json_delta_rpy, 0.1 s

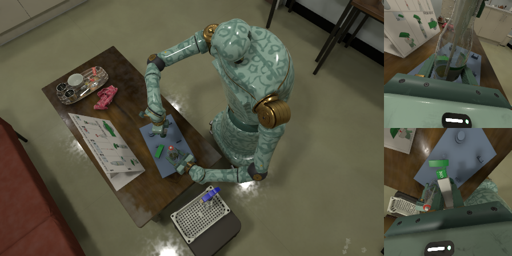R 557 -45 717, 0 0 -100, -55 -83 0, 19. L 558 42 589, 38 -91 -18, -92 -38 0, 56. Base. Camera 632 549 1866, -17 -42 -89, -89 45 -4

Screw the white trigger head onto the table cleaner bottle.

{"right": {"position": {"x": -3.9, "y": 13.2, "z": 10.8}, "rotation": {"roll": 0.1, "pitch": 0.1, "yaw": 5.2}, "grip": 0.00}, "left": {"position": {"x": -0.4, "y": 0.1, "z": 0.0}, "grip": 0.42}}
